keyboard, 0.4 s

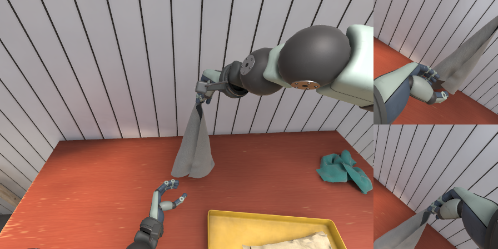R 34 260 381, -34 92 19, -13 -24 96, 0, tips 11 43 101, 18 37 104, 3 44 106, -11 38 102. L -23 527 280, 84 8 54, 54 0 -84, 36, tips 13 -16 104, 18 -64 105, 3 -64 105, -11 -64 102. Base. Head -3 42. Camera 1541, 0 67 74, 100 0 0

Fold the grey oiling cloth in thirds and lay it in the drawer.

L> d2 f1 w3 l1 x1
